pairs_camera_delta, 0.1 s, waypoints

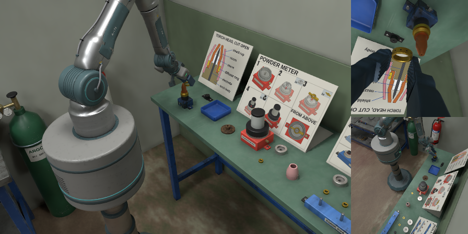R 51 -186 1674, 39 27 88, -79 -39 47, 32. Camera 1006, -11 -80 -59

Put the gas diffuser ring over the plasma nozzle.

position x=-21 y=-23 z=+27 rotation rx=+0.6 ry=-2.3 rz=-3.0 grip=-32
